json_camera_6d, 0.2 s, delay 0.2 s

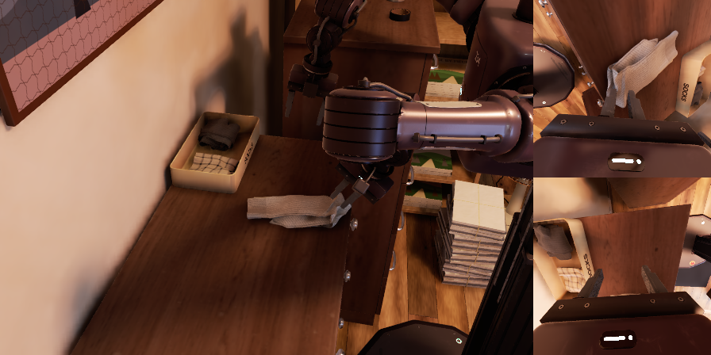R 93 -155 1255, -18 77 62, 96 26 -5, 70. L 165 46 1115, -40 53 75, -71 -69 11, 20. Base. Camera 766, 0 -80 -60
{"right": {"position": [0.093, -0.155, 1.255], "rotation": [0.202, -0.586, 0.784, 0.963, 0.264, -0.051], "gripper": 0.070}, "left": {"position": [0.165, 0.046, 1.115], "rotation": [-0.580, 0.491, -0.649, -0.711, -0.694, 0.110], "gripper": 0.020}, "base": [0.000, 0.000, 0.000]}

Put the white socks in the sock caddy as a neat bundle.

{"right": {"position": [0.086, -0.113, 1.218], "rotation": [0.178, -0.590, 0.788, 0.975, 0.211, -0.062], "gripper": 0.070}, "left": {"position": [0.142, 0.046, 1.043], "rotation": [-0.427, 0.555, -0.714, -0.842, -0.531, 0.091], "gripper": 0.070}, "base": [0.000, 0.000, 0.000]}
